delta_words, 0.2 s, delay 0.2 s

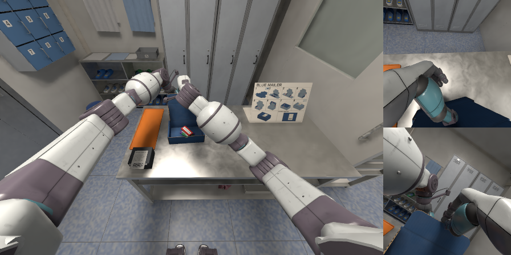R -49 420 665, -4 83 56, -5 -56 82, 0, tips 20 54 151, 32 63 154, 5 62 153. L -54 577 736, 57 63 -52, 5 -67 -74, 85, tips 21 -5 153, 30 -111 155, 6 -110 154. Base. Head 0 48. Camera 1534, 0 74 67, 100 0 0

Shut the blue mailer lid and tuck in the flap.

R right 4 down 16 near 42 tipaway 0t500495500i500502501m500502501 L right 1 down 1 tipaway 0 open 1t500500500i500500499m500500500 B500500500 E500500
